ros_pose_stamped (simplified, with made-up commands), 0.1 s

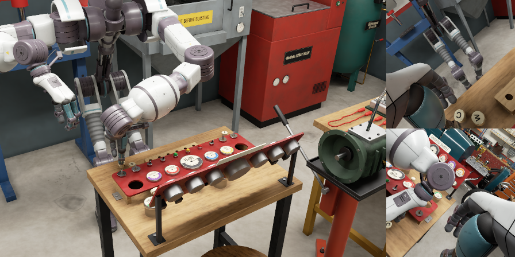R 615 -354 1072, 0 0 -100, 94 34 0, 35, tips 21 30 153, 33 86 155, 9 86 154. L 610 -176 873, 0 0 -100, 99 -12 0, 35, tips 22 -30 153, 34 -86 155, 9 -86 155. Base. Camera 1916 -585 1806, -75 42 -51, 47 88 3
right_pose: {position: {x: 0.6154, y: -0.3536, z: 1.0718}, orientation: {x: 0.576, y: 0.818, z: 0.001, w: 0.000}}
right_gripper: {position: 0.0348}
right_thumb: {thumb_x: 0.0212, thumb_y: 0.0305, thumb_z: 0.1533}
right_index: {index_x: 0.0335, index_y: 0.0857, index_z: 0.1550}
right_middle: {middle_x: 0.0088, middle_y: 0.0857, middle_z: 0.1542}
left_pose: {position: {x: 0.6101, y: -0.1762, z: 0.8728}, orientation: {x: 0.749, y: 0.662, z: -0.001, w: 0.003}}
left_gripper: {position: 0.0352}
left_thumb: {thumb_x: 0.0217, thumb_y: -0.0304, thumb_z: 0.1534}
left_index: {index_x: 0.0337, index_y: -0.0857, index_z: 0.1551}
left_middle: {middle_x: 0.0094, middle_y: -0.0862, middle_z: 0.1547}
base: {forward: 0.0000, left: 0.0000, turn_left: 0.000}

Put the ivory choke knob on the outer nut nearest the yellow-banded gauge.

right_pose: {position: {x: 0.6152, y: -0.3541, z: 1.0717}, orientation: {x: 0.576, y: 0.817, z: 0.001, w: 0.000}}
right_gripper: {position: 0.0350}
right_thumb: {thumb_x: 0.0212, thumb_y: 0.0306, thumb_z: 0.1537}
right_index: {index_x: 0.0337, index_y: 0.0854, index_z: 0.1552}
right_middle: {middle_x: 0.0088, middle_y: 0.0863, middle_z: 0.1547}
left_pose: {position: {x: 0.6106, y: -0.1752, z: 0.8703}, orientation: {x: 0.749, y: 0.663, z: -0.001, w: 0.002}}
left_gripper: {position: 0.0353}
left_thumb: {thumb_x: 0.0217, thumb_y: -0.0306, thumb_z: 0.1534}
left_index: {index_x: 0.0336, index_y: -0.0857, index_z: 0.1551}
left_middle: {middle_x: 0.0094, middle_y: -0.0861, middle_z: 0.1547}
